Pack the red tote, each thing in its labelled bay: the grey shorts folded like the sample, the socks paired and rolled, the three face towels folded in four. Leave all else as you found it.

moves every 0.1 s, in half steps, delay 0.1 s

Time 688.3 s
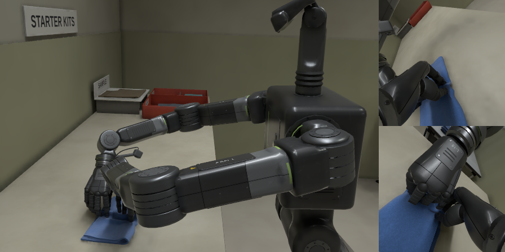C517 R438645485499600497494497400004t518533625i523552626m503551626r487547622l472549609e502582547 L460645482500600503494503400006t513469625i518448626m504448626r487452622l472451610e487577389

R503458499 L503460497
R501450496502496501500 L503450497500496500500
R501442496502496501500 L503442499
R502438494 L503436499498496499500e496456494
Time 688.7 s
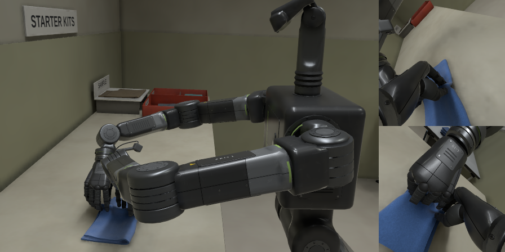C517 R438639485499600497496497400004t519533625i523552626m503551626r487547622l472549609e502579549 L460639482500600503496503400005t513469625i518448626m504448626r487452622l472451610e487573388

R501434496500496500500 L503434499500496500500e496454494
R502434494 L504434499500494500500
R501432496501496498500e491462495 L504432501500494500500
R502434494503496499500 L504430501
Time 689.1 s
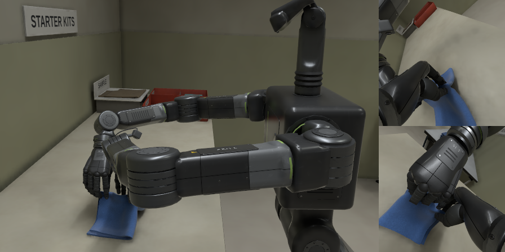C517 R438627484499600498498497400004t519533625i523552626m503551626r487547622l472549609e501574549 L460627482500600502498502400005t513469625i518448626m504448626r487452622l472451610e486565386

R501434496502494501500 L501432503498496499500
R503436497502494501500t499525491m501493497 L503434503498494499500
R504434506500494500500 L505434512
R505434512500494500500 L506438519499494502500
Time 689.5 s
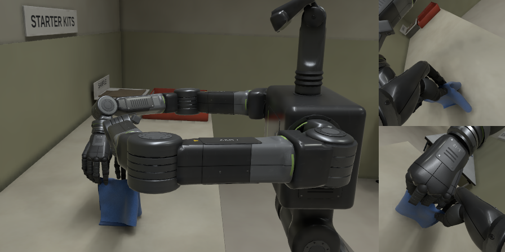C517 R438615484500600498501498400004t519533625i523552626m504551626r487547622l472549609e500567549 L460614483500600501501501400005t512469625i518448626m504448626r487452622l472451610e486557386

R508438521 L509440530e500458527
R508442528502496501500 L509442537498494499500e500460534
R510446533503494499500e506468513 L510446539498494499500e500464538
R510446535 L512450542e499474542
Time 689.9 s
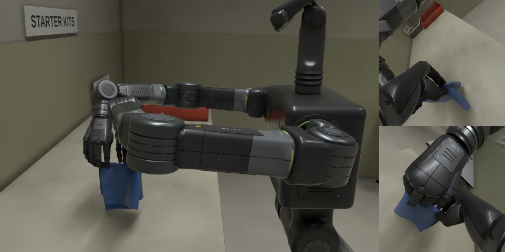C517 R439605486500600498504499400004t519533625i523552626m504551626r487547622l472549609e500562551 L461604487500600501504501400005t512469625i518449626m504448626r487453622l472451610e486550390

R510448539500496500500m501493496 L509450543500496500500e502474539
R512452542500496500500 L511454544500496500500e503474543
R512460542 L511460544
R509466537 L510466541
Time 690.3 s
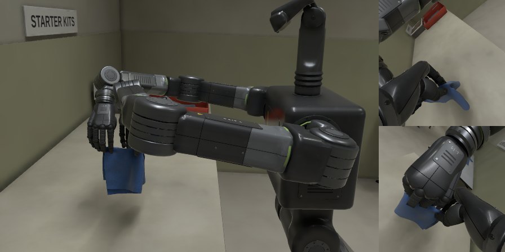C517 R440594495500600499508499400004t519533625i523552626m504551626r487547622l472549609e502557555 L463594496500600500507500400005t512469625i518449626m504448626r487453622l472451610e486545398

R508474532502498501500 L508474534500498500500
R506478525 L508480528
R506484521 L506484521
R506488515 L506488515
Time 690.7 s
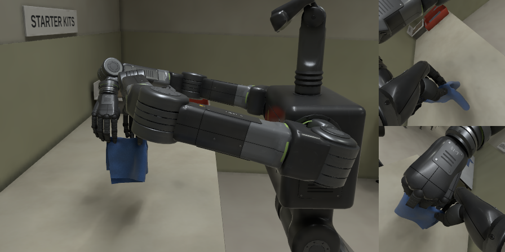C517 R441589502499600499509500400004t519533625i523552626m504551626r487547622l472549609e504555557 L464589503501600500508500400005t512469625i518449626m504448626r487453622l472451610e487542405

R504492508 L504492508
hold
R503498499
hold
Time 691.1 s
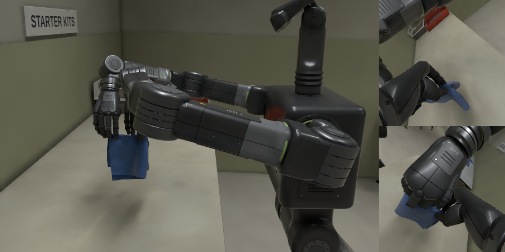C517 R442587504500600500509500400004t519533625i523552626m504551626r487547622l472549609e505554558 L464588506500600500509500400005t512469625i518449626m504448626r487453622l472451610e487541407

hold
hold
hold
hold
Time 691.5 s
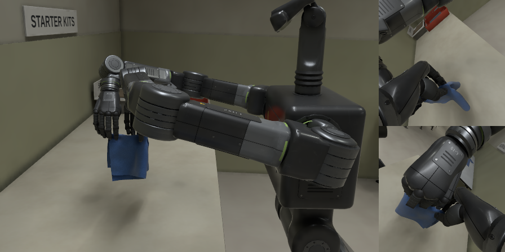C517 R442587504500600500509500400004t519533625i523552626m504551626r487547622l472549609e505555558 L464588506500600500508500400005t512469625i518449626m504448626r487453622l472451610e487541407

hold
hold
hold
B500497500
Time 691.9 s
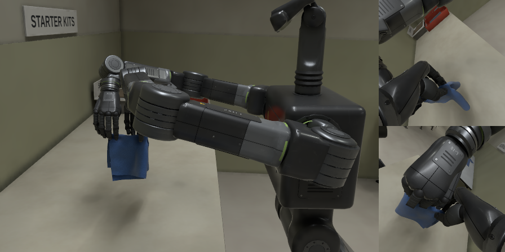C517 R442588504500600500509500400004t519533625i523552626m504551626r487547622l472549609e505555558 L464588506500600500508500400005t512469625i518449626m504448626r487453622l472451610e487541407

B499493500
B499488499
L503498503499498502500 B498483499
B498478499
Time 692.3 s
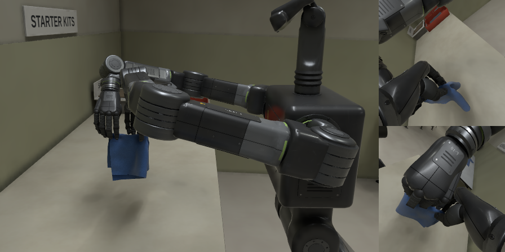C517 R442587506500600500509500400004t519533625i523552626m504551626r487547622l472549609e505555561 L465588508500600500508500400005t512469625i518449626m504448626r487453622l472451610e488541410

L504498501 B497474499
L504496499500500500500 B497470498
L503498499 B497466498
B497461498
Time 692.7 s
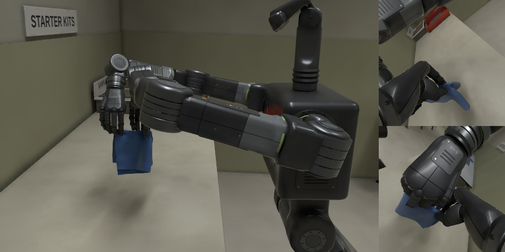C517 R444588517500600500509500400004t519533625i523552626m504551626r487547622l472549609e507555571 L467588519500600500509500400005t512469625i518449626m504448626r487453622l472451610e489541420

B496458497
B495454497
B495450497
B495447497
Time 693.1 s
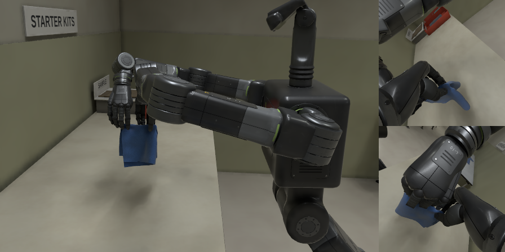C517 R447588535500600500508500400004t519533625i523552626m504551626r487547622l472549609e511555589 L469588536500600500508500400005t512469625i518449626m504448626r487453622l472451610e491541437

B495444497
B495442497
B494439496
B494437496
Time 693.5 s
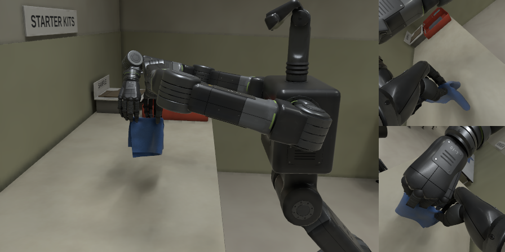C517 R451587558500600500507500400004t519533625i523552626m504551626r487547622l472549609e515555611 L473588559500600500507500400005t512469625i518449626m504448626r487453622l472451610e494541460

B493435496
R503496499 B493433496
B493432496
B494432496
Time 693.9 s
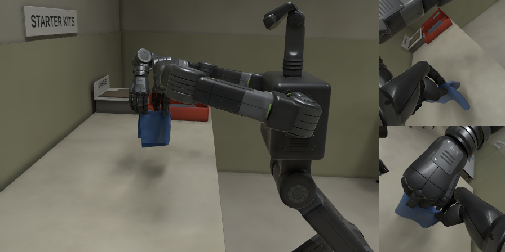C517 R456588586500600500506500400004t519533625i523552626m504551626r487547622l472549609e521555639 L479588587500600500506500400005t512469625i518449626m504448626r487453622l472451610e498541488

B494431496
B493429496
B493429496
B493430496
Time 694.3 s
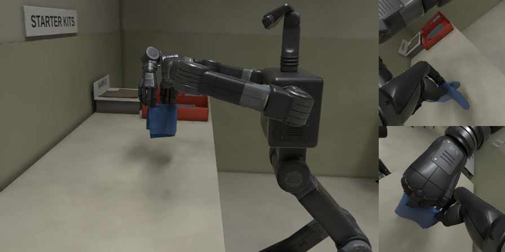C517 R461587612500600500505500400004t519533625i523552626m504551626r487547622l472549609e527554667 L483588612500600500505500400005t512469625i518449626m504448626r487453622l472451610e503541517

B493431496
B493433496
B494434496
B494435496
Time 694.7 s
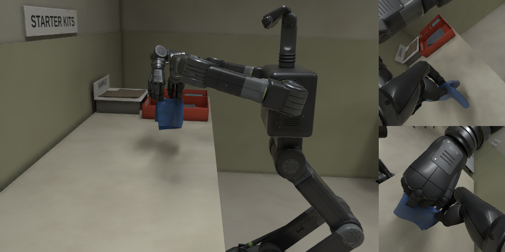C517 R468587645500600500504500400004t519533625i523552626m504551626r487547622l472549609e534554696 L491588646500600500504500400005t512469625i518449626m504448626r487453622l472451610e508541545

B494437497
B494439497
L503496497 B495441497
B495445496
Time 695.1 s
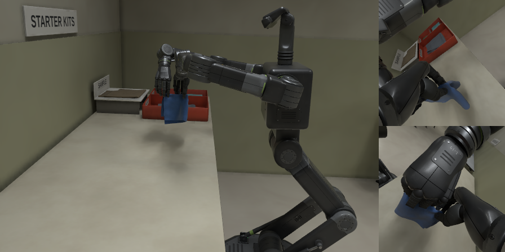C517 R474587672500600500503500400004t519533625i523552626m504551626r487547622l472549609e540554722 L496588672500600500503500400005t512469625i518449626m504448626r487453622l472451610e513541572

B495447497
B495451497
B495454497
B496457497
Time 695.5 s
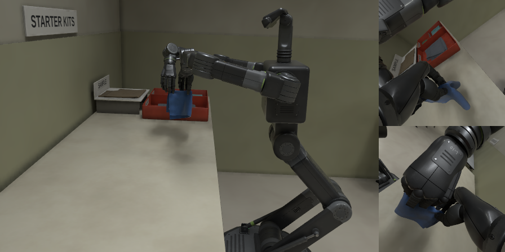C517 R479587695500600500502500400004t519533625i523552626m504551626r487547622l472549609e546554744 L501588695500600500502500400005t512469625i518449626m504448626r487453622l472451610e517541594

B496461498
B497465498
B497470498
B498474499
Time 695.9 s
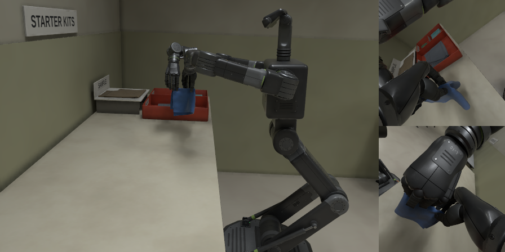C517 R483587712500600500501500400004t519533625i523552626m504551626r487547622l472549609e550554761 L506588712500600500501500400005t513469625i518449626m504448626r487453622l472451610e520541611

B498479499
B498483499
B499488499
B499492500
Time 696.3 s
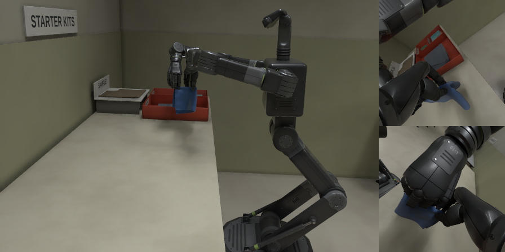C517 R485587721500600500501500400004t519533625i523552626m504551626r487547622l472549609e553554770 L508588721500600500501500400005t513469625i518449626m504448626r487453622l472451610e522541620

hold
B500497500
B501493499
B502487499
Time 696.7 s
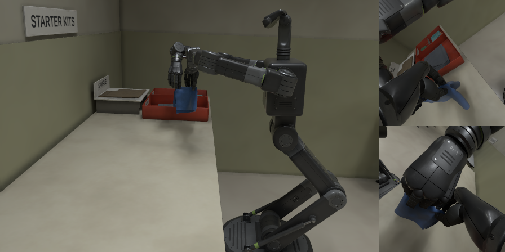C517 R486587723500600500501500400004t519533625i523552626m504551626r487547622l472549609e553554772 L508588723500600500501500400005t513469625i518449626m504448626r487453622l472451610e523541623

B502482498
B502477497
B503472497
B504468497
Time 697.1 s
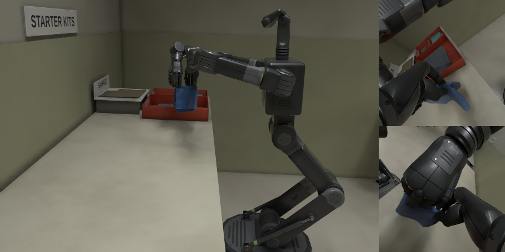C517 R486587729500600500500500400004t519533625i523552626m504551626r487547622l472549609e554555779 L509588729500600500500500400005t513469625i518449626m504448626r487453622l472451610e523541630

B504463496
B504459495
B505455495
B505451495
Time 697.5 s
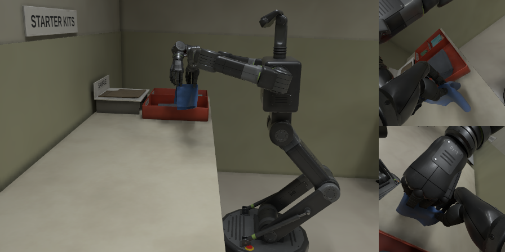C517 R487587747500600500499500400004t519533625i523552626m504551626r487547622l472549609e556555795 L510588746500600500499500400005t513469625i518449626m504448626r487453622l472451610e523541646

B505447495
B506444494
B506441494
B506438493
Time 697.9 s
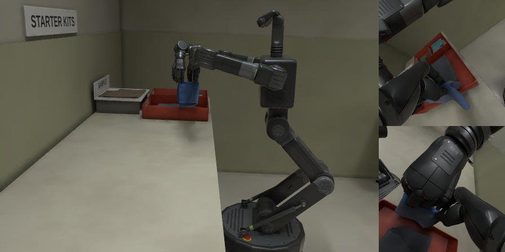C517 R490587770500600500497500400004t519533625i523552626m504551626r487547622l472549609e558555817 L512588769500600500497500400005t513469625i518449626m504448626r487453622l472451610e523541669

B506436493
B507435493
B507433493
B507431493
